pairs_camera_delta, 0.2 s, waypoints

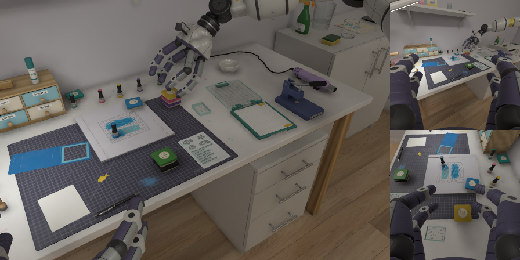R -108 -186 1200, -61 79 10, -54 -50 67, 107, tips 29 -66 235, 29 66 235, -29 67 234, -29 -67 235. L -212 162 526, -9 -54 84, 100 -7 6, 202, tips 29 117 235, 29 -117 234, -29 -117 234, -29 117 234. Camera 1453, 0 -80 -60

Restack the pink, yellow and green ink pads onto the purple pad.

R: position x=+1 y=+26 z=-46 rotation rx=+0.0 ry=-0.1 rz=-0.3 grip=+1 thumb thumb_x=+0 thumb_y=+0 thumb_z=+0 index index_x=+0 index_y=+0 index_z=+0 middle middle_x=+0 middle_y=-1 middle_z=+0 ring ring_x=+0 ring_y=+0 ring_z=+0 | L: position x=+0 y=+0 z=+0 rotation rx=-0.1 ry=+0.0 rz=+0.0
